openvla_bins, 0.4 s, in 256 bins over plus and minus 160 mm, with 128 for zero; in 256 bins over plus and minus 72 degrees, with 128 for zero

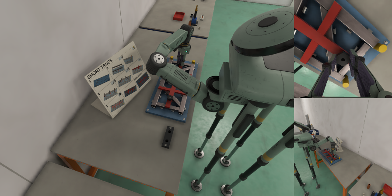R 250 -264 1336, 0 65 76, -32 -72 62, 32. Base. Camera 919, 0 -65 -76

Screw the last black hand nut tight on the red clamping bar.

128 128 128 128 183 191 49 128 128 128
